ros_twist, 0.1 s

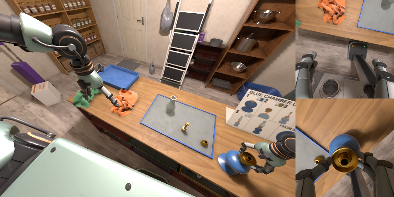R 379 -418 171, 0 -1 -100, -81 -59 0, 52, tips 0 -36 145, 12 34 146, -12 33 146. L 322 312 405, 0 0 -100, 0 -100 0, 126, tips 0 75 145, 12 -74 147, -12 -74 147. Base. Camera 125 26 738, 62 22 -76, 33 -94 0

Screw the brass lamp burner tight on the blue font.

right_twist: {linear: {x: 0.001, y: -0.002, z: 0.004}, angular: {x: -0.08, y: -0.03, z: 0.43}}
right_gripper: {position: 0.039}
right_thumb: {thumb_x: 0.000, thumb_y: -0.081, thumb_z: 0.010}
right_index: {index_x: 0.000, index_y: 0.071, index_z: 0.011}
right_middle: {middle_x: 0.000, middle_y: 0.061, middle_z: 0.010}
left_twist: {linear: {x: 0.000, y: 0.000, z: 0.000}, angular: {x: 0.00, y: 0.00, z: 0.00}}
left_gripper: {position: 0.126}
left_thumb: {thumb_x: 0.000, thumb_y: 0.000, thumb_z: 0.000}
left_index: {index_x: 0.000, index_y: 0.000, index_z: 0.000}
left_middle: {middle_x: 0.000, middle_y: 0.000, middle_z: 0.000}
cmd_vel: {linear: {x: 0.000, y: 0.000}, angular: {z: 0.00}}
